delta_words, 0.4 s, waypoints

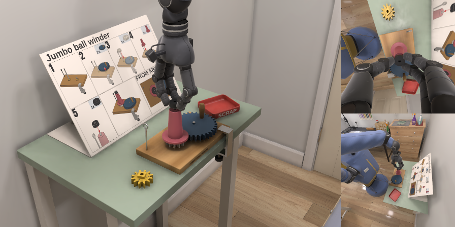R 7 490 890, 0 100 -1, -60 1 80, 19, tips 0 -21 177, 15 22 178, -15 20 178. Base. Camera 651, -1 51 86, 100 1 0

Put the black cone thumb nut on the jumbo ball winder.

R left 2 up 2 near 2 cw 37 close 15t500507497i500495498m500495499 B500500500
